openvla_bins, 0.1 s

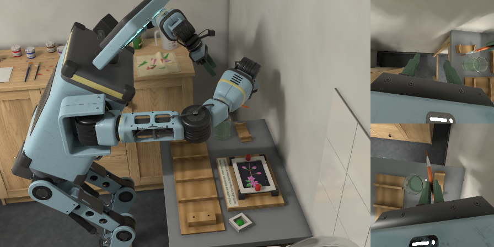R 203 -81 1834, -9 53 85, 90 -32 30, 8. L 117 -227 1978, 59 68 44, -7 58 -81, 60. Base. Camera 1160, -4 -81 -58

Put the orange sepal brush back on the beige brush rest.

131 134 134 137 129 140 1 128 128 128 128 128 128 140 128 128 128
